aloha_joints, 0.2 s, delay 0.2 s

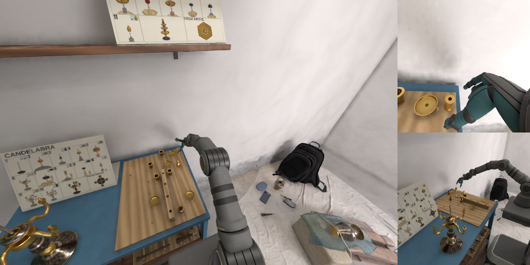R joints 9 55 6 66 16 16 18, 716 -7 79, 23 44 -87, 88 -48 -1, 48, tips 13 -2 105, 13 80 106, 6 37 62. Torso joints 459. Base. Camera 23 128 707, 76 -29 -59, -36 -93 0
[0.152, 0.952, 0.097, 1.152, 0.287, 0.271, 0.309, 0.60, 0.013, -0.002, 0.105, 0.013, 0.080, 0.106, 0.006, 0.037, 0.062, 0.459, 0.000, 0.000, 0.000]

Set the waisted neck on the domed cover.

[0.118, 0.964, 0.057, 1.137, 0.289, 0.257, 0.347, 0.61, 0.013, -0.003, 0.105, 0.013, 0.080, 0.106, 0.006, 0.037, 0.062, 0.459, 0.000, 0.000, 0.000]
